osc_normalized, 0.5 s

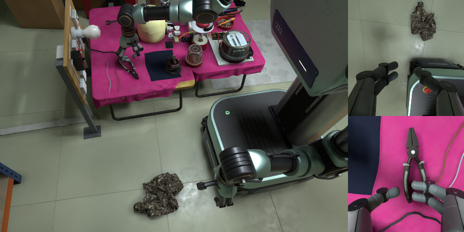R 536 -471 304, 6 3 -100, 94 33 7, 20, tips 0 -19 130, 12 18 131, -12 18 131. L 329 238 400, 0 0 -100, 0 -100 0, 32, tips 0 25 146, 12 -24 147, -12 -24 147. Camera 528 398 1173, -13 -50 -85, -98 20 3

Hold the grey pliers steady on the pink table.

[-0.004, -0.003, -0.059, 0.000, 0.000, 0.000, 0.69, 0.000, 0.000, 0.000, 0.000, 0.000, 0.000, 0.000, 0.000, 0.000, 0.000, 0.000, 0.000, 0.000, 0.000, 0.000, 0.49, 0.000, 0.000, 0.000, 0.000, 0.000, 0.000, 0.000, 0.000, 0.000]
